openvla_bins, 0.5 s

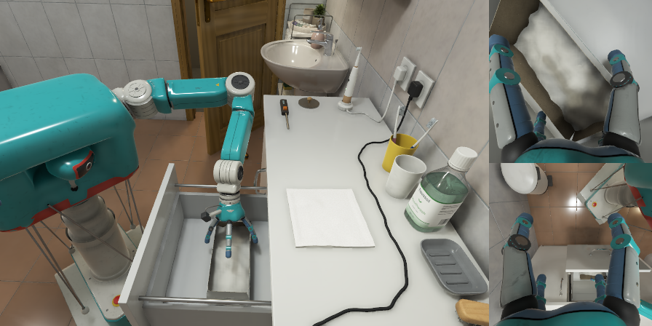R -487 99 451, -2 77 64, 73 -43 53, 126, tips 0 -73 123, 72 0 123, 0 72 123, -72 0 123. L -40 232 851, 2 96 27, -100 1 4, 126, tips 0 73 123, 94 0 110, 0 -72 123, -96 0 109. Camera 1402, 2 -77 -64

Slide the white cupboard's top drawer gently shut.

128 128 128 128 128 128 255 128 128 128 128 128 128 128 128 128 128 128 128 124 77 86 128 128 128 255 128 128 128 128 128 128 128 128 128 128 128 128
